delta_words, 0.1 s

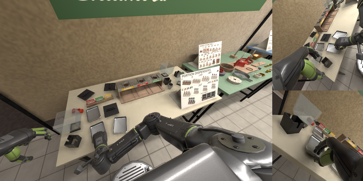R -236 653 197, -15 94 29, -44 -33 84, 10, tips 15 34 124, 24 59 126, 6 59 126, -10 40 66, -22 39 60. L -391 421 98, 0 100 0, -24 0 -97, 59, tips 15 -10 125, 24 -84 125, 6 -84 126, -10 -40 66, -22 -39 60. Base. Head -21 45. Camera 674, 0 70 71, 100 0 0

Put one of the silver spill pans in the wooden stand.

R down 3 tipaway 0 close 8t500504500i500494500m500494500r500500500l501500500 L right 0 close 1t500500500i500499500m500500500r500500499l500500500 B500500500
